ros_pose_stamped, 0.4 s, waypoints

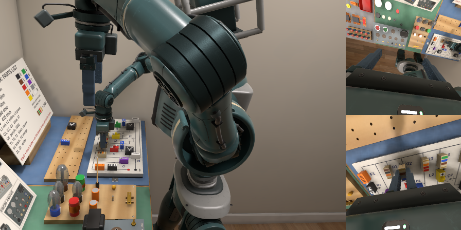R 335 -280 63, 0 0 -100, 0 -100 0, 15. L 313 162 502, 0 0 -100, 0 -100 0, 110. Base. Camera 241 694 724, -17 -87 -45, -98 13 13
right_pose: {position: {x: 0.3345, y: -0.2802, z: 0.0635}, orientation: {x: 1.000, y: 0.000, z: 0.000, w: 0.000}}
right_gripper: {position: 0.0146}
left_pose: {position: {x: 0.3129, y: 0.1616, z: 0.5024}, orientation: {x: 1.000, y: 0.000, z: 0.000, w: 0.000}}
left_gripper: {position: 0.1100}
base: {forward: 0.0000, left: 0.0000, turn_left: 0.000}

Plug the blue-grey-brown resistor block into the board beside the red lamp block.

right_pose: {position: {x: 0.3345, y: -0.2802, z: 0.0395}, orientation: {x: 1.000, y: 0.000, z: 0.001, w: 0.001}}
right_gripper: {position: 0.0000}
left_pose: {position: {x: 0.3131, y: 0.1616, z: 0.5023}, orientation: {x: 1.000, y: 0.000, z: 0.000, w: 0.000}}
base: {forward: -0.0003, left: 0.0000, turn_left: 0.000}
